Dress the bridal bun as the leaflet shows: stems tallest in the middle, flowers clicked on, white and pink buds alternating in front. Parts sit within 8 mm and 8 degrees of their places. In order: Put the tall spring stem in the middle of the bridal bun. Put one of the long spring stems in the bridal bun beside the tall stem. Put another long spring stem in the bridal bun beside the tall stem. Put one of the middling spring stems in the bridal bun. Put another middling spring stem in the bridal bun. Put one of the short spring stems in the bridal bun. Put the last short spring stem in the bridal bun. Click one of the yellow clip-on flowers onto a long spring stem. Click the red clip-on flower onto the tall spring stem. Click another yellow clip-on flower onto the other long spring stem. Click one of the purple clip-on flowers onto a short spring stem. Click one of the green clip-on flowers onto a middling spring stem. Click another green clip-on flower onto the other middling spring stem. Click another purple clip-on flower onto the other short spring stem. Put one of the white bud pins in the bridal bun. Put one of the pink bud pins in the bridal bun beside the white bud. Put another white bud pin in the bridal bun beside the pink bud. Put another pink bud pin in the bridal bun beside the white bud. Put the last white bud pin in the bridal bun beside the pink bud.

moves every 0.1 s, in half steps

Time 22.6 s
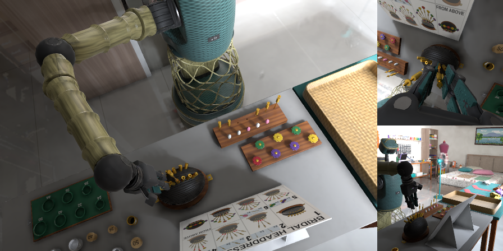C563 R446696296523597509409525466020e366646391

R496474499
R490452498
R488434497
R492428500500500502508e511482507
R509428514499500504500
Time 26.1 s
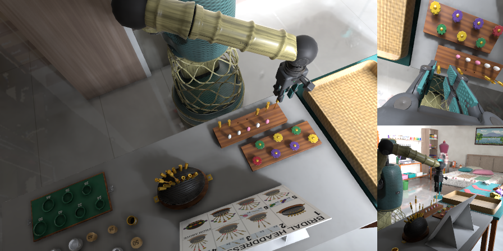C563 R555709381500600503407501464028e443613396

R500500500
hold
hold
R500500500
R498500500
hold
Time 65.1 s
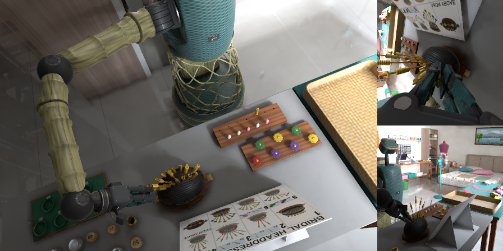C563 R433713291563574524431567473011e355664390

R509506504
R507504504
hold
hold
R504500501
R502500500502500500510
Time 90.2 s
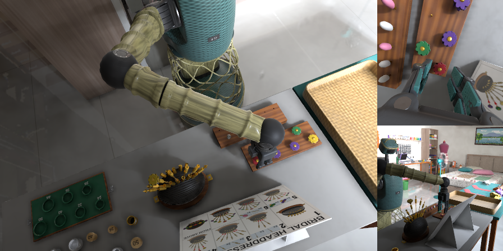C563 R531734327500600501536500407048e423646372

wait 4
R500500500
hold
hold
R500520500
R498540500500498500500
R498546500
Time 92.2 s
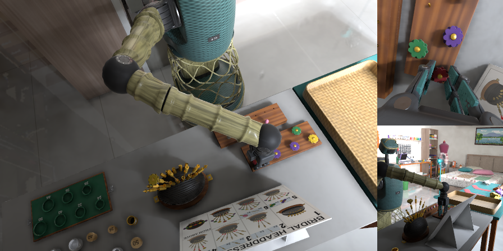C563 R530744327500600500537500407033e423650370

R500474500
R496446499
R479422495e476472515
R461416489e459474517
R447414482e450472520
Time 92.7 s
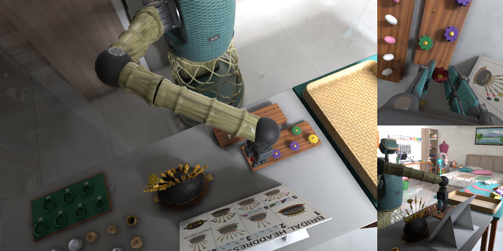C563 R526729326501600499537499407033e418645373

R439414480e448472521
R433418479502500500500e446478521
R431422478e448480521
R430424476e448482521
R427424477e450484522
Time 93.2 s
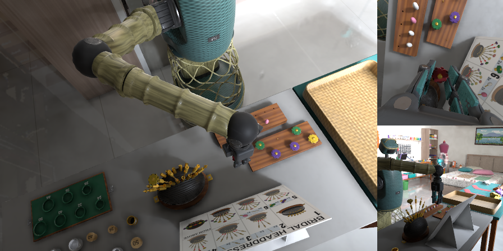C563 R508707320501600500537500407033e403638379

R425426477e452486522
R426428475e456488521
R424428475e458488521
R423432477e460490522
R422430474e463490520
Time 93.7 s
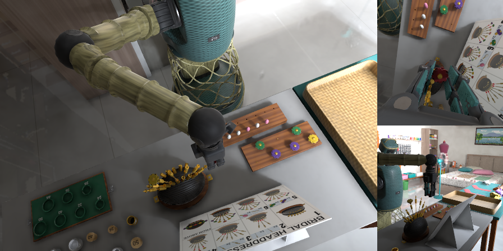C563 R486687313501600500537500407033e390635385

R422432474e467492519
R420436474e469494518
R420440474e472496516
R422448474500502500500
R433464479
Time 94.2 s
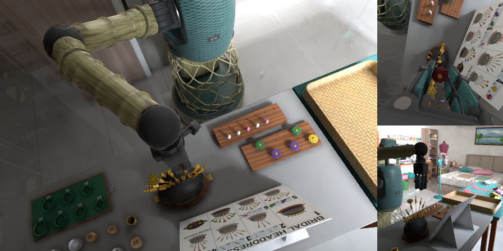C563 R464671306502600501536500407033e381634390

R456490486
R481510494
R495514497
hold
hold
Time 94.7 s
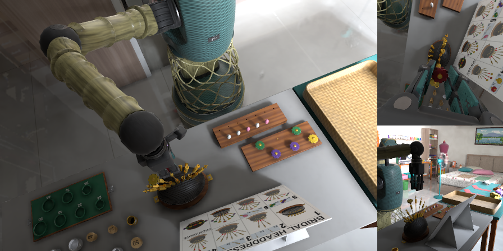C563 R458671303501600501536500407033e378635391

hold
hold
R492516498500500498500
R485532495501500496500
R487536495
R495528497e484518496
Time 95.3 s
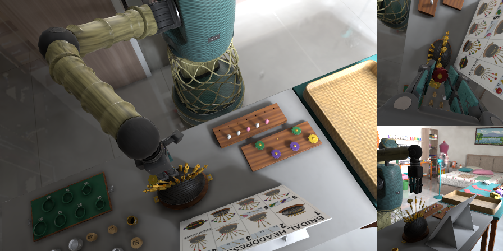C563 R455676302503600501536500407033e375637391

R502520500
R502520502
R500522502
R500518500
R500520498
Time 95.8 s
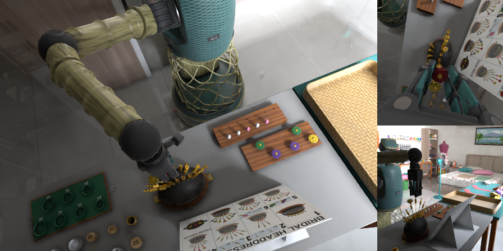C563 R456680303503600500536499407033e374639390

hold
R500518498
hold
R500516498
R500508498
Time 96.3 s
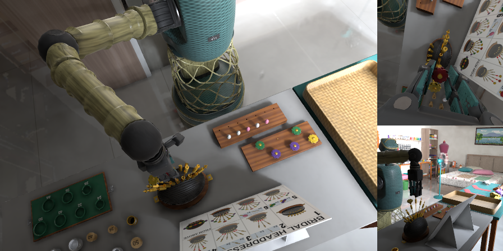C563 R456680303503600500536499407033e374639390

R500502498502500498511
R500500500
R500500502500500500500
hold
R502494500
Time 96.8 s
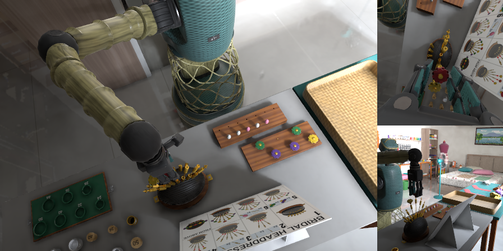C563 R455680303503600501536499407044e374639391

R502478500
R505462503500500500504
R526468512e517490498
R551486520
R576506525
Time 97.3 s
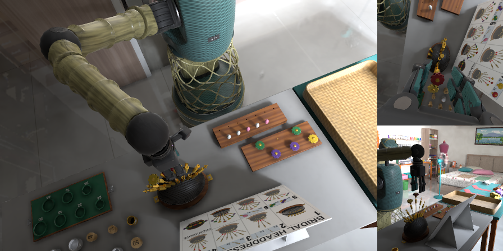C563 R463675305503600501536499407048e377636390

R593516533
R600522537e547490484
R599528535e549494482
R597532534500500500500e551494483
R596532536e555494484
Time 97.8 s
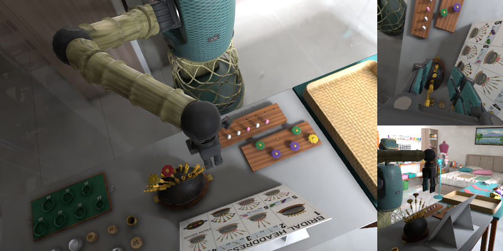C563 R489682314502600501536500407048e391633387

R598534537e557494484
R599536535500500500500e561496485
R597536534e563496485
R595538534e565498486
R595538534e567500486
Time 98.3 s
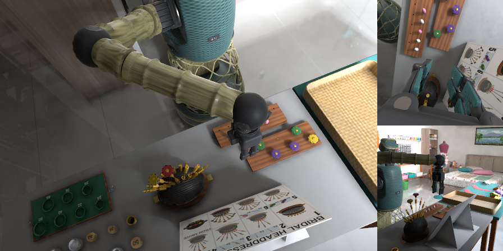C563 R513691323502600501536500407048e408632382

R595538534e569504487
R593540533500500500500e571506487
R593540533e574506490
R593542535e576508490
R594544536e578512491
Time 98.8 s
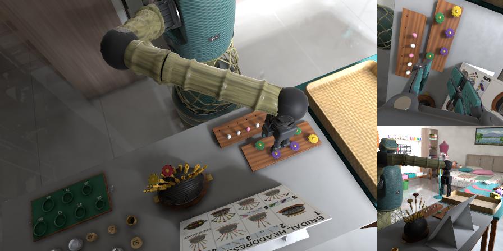C563 R542703333501600501536500407048e429633379

R593544533498500500500e579512493
R591544533e581516496
R591546533500500500500e580520498
R589548532e582522500
R589552530e582524502
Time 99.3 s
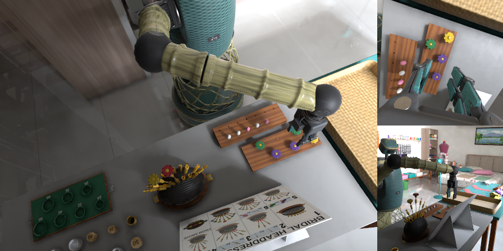C563 R567716342500600501536501407048e451638378

R588554530e582530502
R584558529498500500500e579532504
R576560527e573534504
R553556520e553532502
R528548511
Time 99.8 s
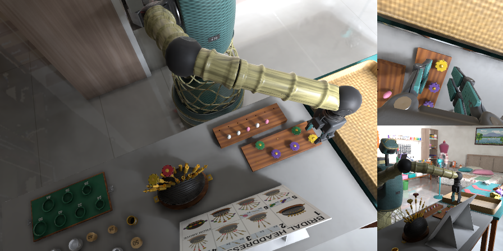C563 R586732349500600500536500407048e472647379

R510528502
hold
hold
hold
R501520496
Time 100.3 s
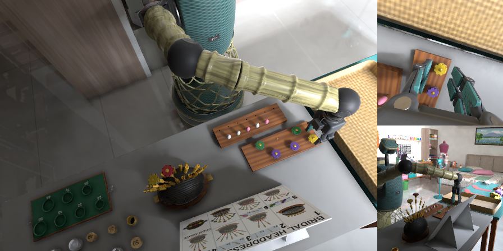C563 R586734349501600500536500407048e473648379

R501542496
R501548496500500502500
R500538498
R500520500
hold
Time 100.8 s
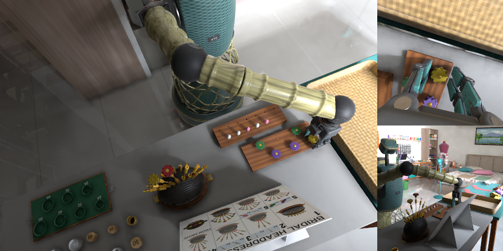C563 R587744348500600500536500407048e475652378

R500500500
R500500500500500500460
R500500500500500500460
R500498500500500500460
R500498500500500500467
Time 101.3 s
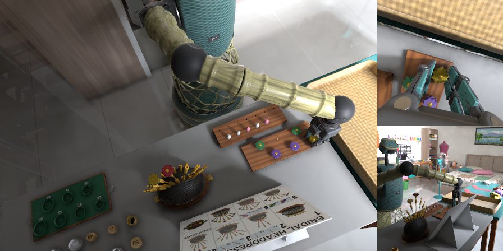C563 R587744348500600500536500407033e475652378

Re497506495
hold
hold
hold
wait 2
R500474502
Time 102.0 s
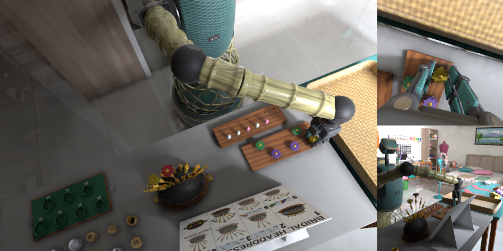C563 R587744348500600500536500407033e475653377

R496446499
R475424492498500502500
R452420485497500505500e457456507
R433420479499500506500e444458504
R421426476500500508500e438458504
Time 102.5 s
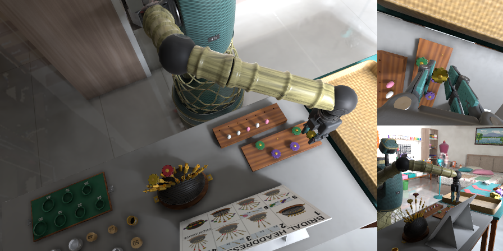C563 R577725345498600498536499407033e466642380

R416430473498500508500e436460504
R416436473498500508500e436464504
R412440470498500508500e435466506
R409442469498500508500e435468508
R409444469498500508500e435472508
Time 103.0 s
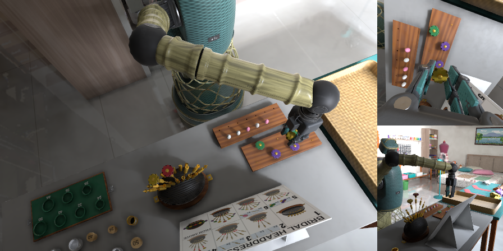C563 R554708337492600496536499407033e447632381

R409444469498500508500e436474510
R409448469498500510500e436476512
R407450469498500510500e438480511
R405450468498500508500e436480512
R405452468498500508500e437482515
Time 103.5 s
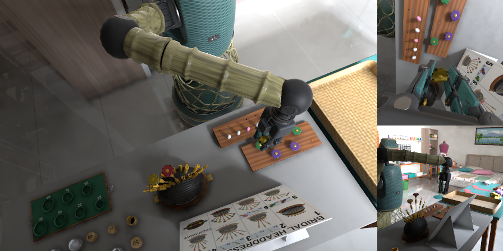C563 R528694329485599494536500407033e429626384

R405454468498500508500e439486515
R405456468498500508500e442488513
R401458467498500510500e441490515
R401460467496500507500e441492515
R403462466496500507500e443494516
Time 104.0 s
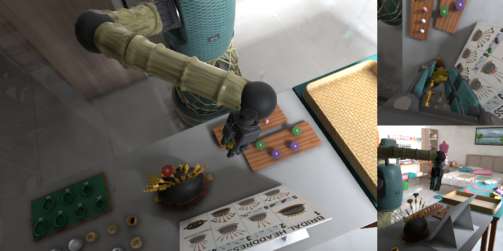C563 R504683321480598492536500407033e411623388

R401466465498500508500e446496514
R401476465498500508500e446500512
R407486469498500508500e448504511
R432504476e462508506
R462518485499500504500e478510499
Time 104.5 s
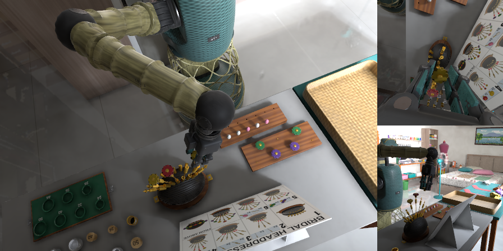C563 R478676312475596490536500407033e397624391

R485518493
hold
hold
hold
R489514495498500500500
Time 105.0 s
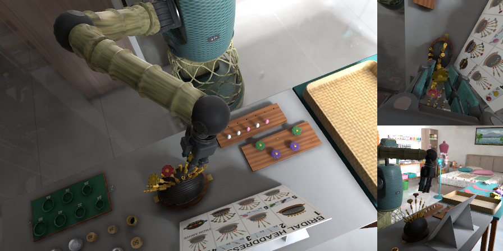C563 R475679310473596490536500407033e396624391

R476526490496498499500
R477528493
R487524495498500500500
R497522497498500500500
R496520499
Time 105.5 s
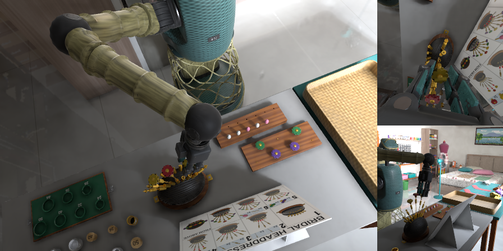C563 R471686309474596488537498407033e392627391

R494518499
R494516499
R496516499e493512494
hold
hold
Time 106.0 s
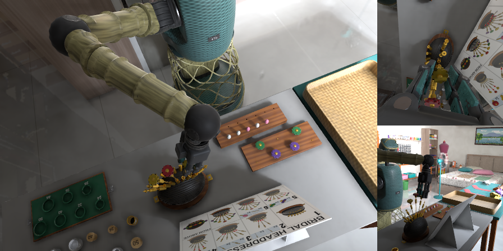C563 R470688309474596487537497407033e390628390

hold
R498506498
R498500498502500500511
R500500500
R502498502
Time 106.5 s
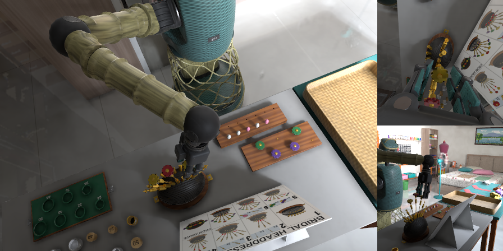C563 R470688308474596487537498407044e391628390

hold
R502494500
R507478504
R519460508500500500504
R543466518500500498500
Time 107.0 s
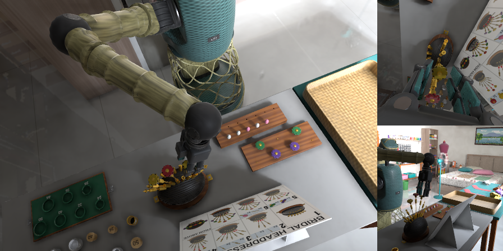C563 R472684309474596487537498407044e393626391

R568490524503500495500e537494492
R584518527504500493500e543504483
R594536529504500493500e548506480
R595546532504500493500e550510478
R597552532504500491500e550512478
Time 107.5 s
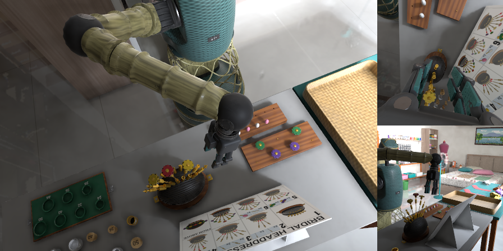C563 R492687316479597490537498407048e405626387

R592556529505500489500e548516478
R590558528505500489500e548518478
R589560530504500491500e548522476
R590562528504500491500e550526477
R586564528505500489500e550526478
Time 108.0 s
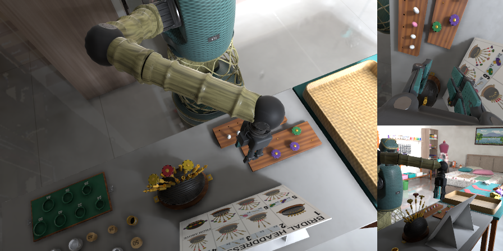C563 R517703324487599494537499407048e420631381

R584566527505502489500e550530478
R584568527503500488500e552532477
R585572525502500490500e552534479
R579572524504500491500e550538478
R571572522504500491500
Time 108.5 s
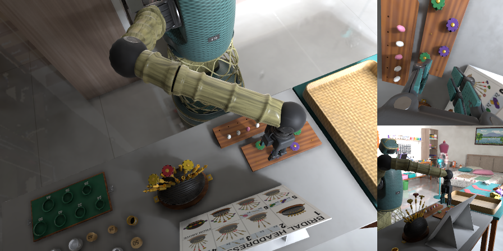C563 R542723332496600498536500407048e434640375

R550566515502500492500
R527554508
R510528502
R502508500500500498500
hold
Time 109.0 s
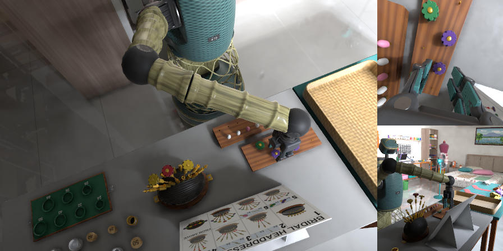C563 R549734334500600500536500407048e440644373

hold
R500520500500498500500
R500540500500496498500e499524487
R500546500e499526487
R500538500e502520490
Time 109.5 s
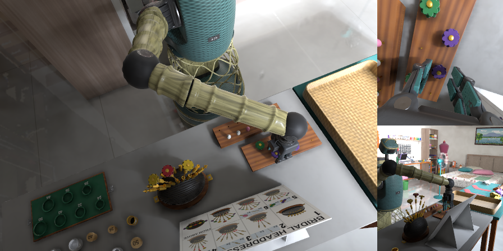C563 R549741334501600500538500407048e440648371

R502520502
R502506502
hold
R500500500500500500460
R500500500500500500460
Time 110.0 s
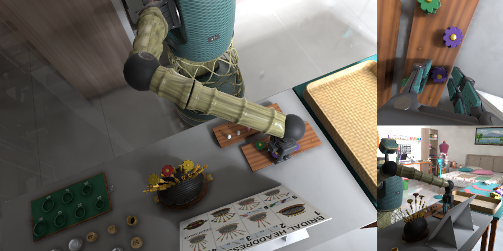C563 R549744334501600500538500407048e440649371

R500500500500500500460
R500498500500500500464
hold
hold
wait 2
R500478500
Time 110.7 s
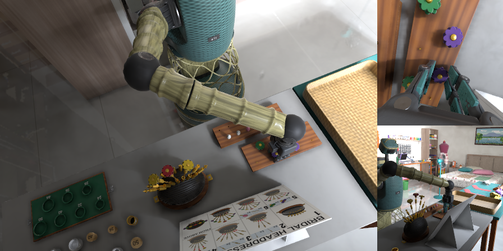C563 R549744334501600500538500407033e440649371

R497456495
R488442481501500496500
R477442464503500495500e465496500
R463442447504500491500e452506495
R453438436505500489500e446506496
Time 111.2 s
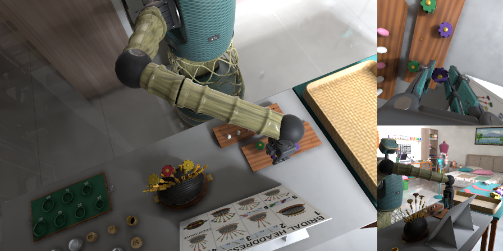C563 R544730326505600502538500407033e433647372

R447436435505500487500e443506497
R445438436505500487500e447506498
R441442435505500487500e449510497
R436444436505500487500e451508499
R434446440505500487500e453512498
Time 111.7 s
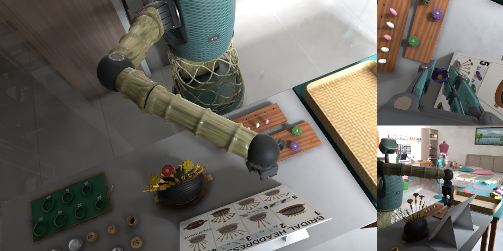C563 R528713309518598507538500407033e418649371

R431446441505500489500e455514500
R426450444505502489500
R424452446505502487500
R423454450505500487500
R419456451505500487500e461514499
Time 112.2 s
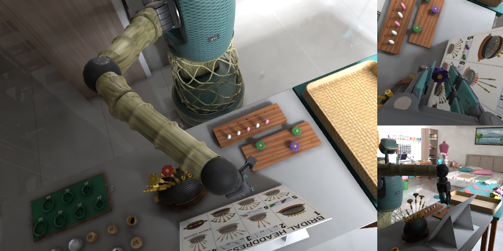C563 R508699293529595511537499407033e406652372

R416460456505500489500e459518501
R411462459505500489500e460516503
R408464463505500487500e460514503
R407466467505500487500e460514505
R404472472505500487500e458516505
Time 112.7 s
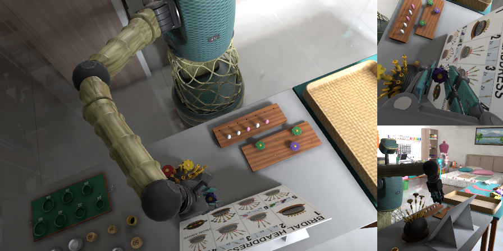C563 R483689282541590515537499407033e395656373

R402476478505500489500e457516507
R401480484505500489500e455516508
R398484487507500487500e455518510
R395490495507500487500e448520513
R395496501505500487500e444520514
